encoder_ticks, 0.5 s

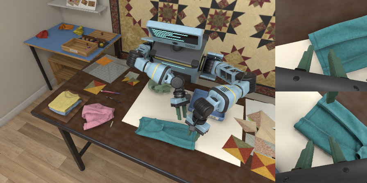R joints 141 -5 -100 84 -96 58 32, 522 190 79, 42 38 -83, 85 -49 20, 34. L joints 147 39 -115 79 -73 80 13, 622 280 73, 13 -1 -99, -40 -92 -4, 33. Torso joints 350. Base. Camera 1234 281 900, -65 -35 -68, -46 89 -1
3649,1986,913,3001,953,2706,2413,34,3717,2487,742,2949,1220,2956,2191,33,350,0,0,2048

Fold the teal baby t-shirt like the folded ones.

3574,1971,983,2979,869,2738,2442,34,3708,2470,740,2909,1234,2967,2265,33,350,0,0,2048
